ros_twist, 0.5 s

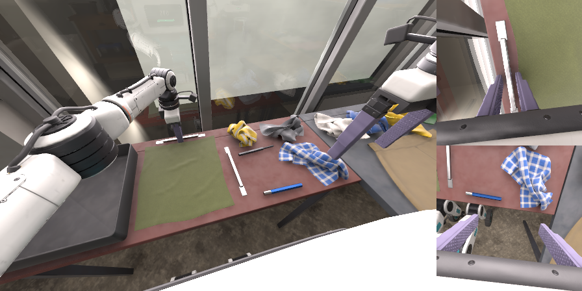R 277 -390 1024, 0 0 -100, 0 -100 0, 128. L 629 33 816, 3 -1 -100, -100 1 -3, 27. Base. Head -14 49. Camera 146 -19 1277, 64 -16 -75, -25 -97 0

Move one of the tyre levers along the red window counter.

right_twist: {linear: {x: 0.000, y: 0.000, z: 0.000}, angular: {x: 0.00, y: 0.00, z: 0.00}}
right_gripper: {position: 0.128}
left_twist: {linear: {x: 0.000, y: 0.000, z: -0.001}, angular: {x: 0.00, y: 0.00, z: 0.00}}
left_gripper: {position: 0.000}
cmd_vel: {linear: {x: 0.000, y: 0.000}, angular: {z: 0.000}}
head: {pan: 0.00, tilt: 0.00}
